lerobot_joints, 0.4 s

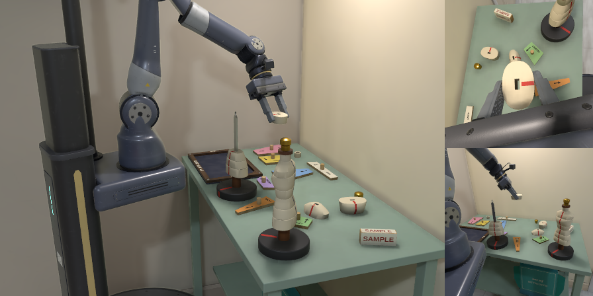R joints 21 17 104 138 -52 92, 393 -250 277, 2 -57 -82, -100 -3 0, 46. Torso joints 487. Base. Camera -508 -1314 638, 52 79 -31, 83 -56 -2
{"j1.pos": 20.5, "j2.pos": 16.9, "j3.pos": 104.2, "j4.pos": 138.2, "j5.pos": -52.2, "j6.pos": 92.1, "grip.pos": 42, "t1.pos": 487.1, "forward.pos": 0.0, "left.pos": 0.0, "turn_left.pos": 0.0}

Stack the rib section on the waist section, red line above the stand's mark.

{"j1.pos": 7.5, "j2.pos": 3.6, "j3.pos": 112.0, "j4.pos": 140.6, "j5.pos": -62.2, "j6.pos": 96.1, "grip.pos": 38, "t1.pos": 487.0, "forward.pos": -0.1, "left.pos": 0.0, "turn_left.pos": 0.0}
